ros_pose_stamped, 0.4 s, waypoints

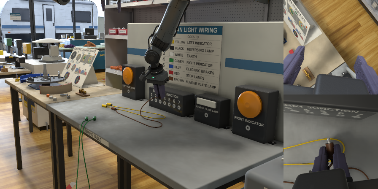R 340 -377 908, 32 -7 -95, -22 -98 0, 13. L 777 151 1338, 46 22 -86, 28 -96 -10, 94. Base. Camera -988 -899 1229, 88 41 -22, 43 -90 1
right_pose: {position: {x: 0.3395, y: -0.3766, z: 0.9082}, orientation: {x: 0.980, y: -0.107, z: 0.165, w: 0.017}}
right_gripper: {position: 0.0134}
left_pose: {position: {x: 0.7767, y: 0.1506, z: 1.3375}, orientation: {x: -0.957, y: -0.124, z: -0.250, w: 0.082}}
left_gripper: {position: 0.0940}
base: {forward: 0.0000, left: 0.0000, turn_left: 0.000}

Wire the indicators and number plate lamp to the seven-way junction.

right_pose: {position: {x: 0.3399, y: -0.4294, z: 0.9087}, orientation: {x: 0.958, y: -0.236, z: 0.160, w: 0.042}}
right_gripper: {position: 0.0071}
left_pose: {position: {x: 0.7767, y: 0.1506, z: 1.3375}, orientation: {x: -0.957, y: -0.124, z: -0.250, w: 0.083}}
base: {forward: 0.0001, left: 0.0001, turn_left: 0.000}
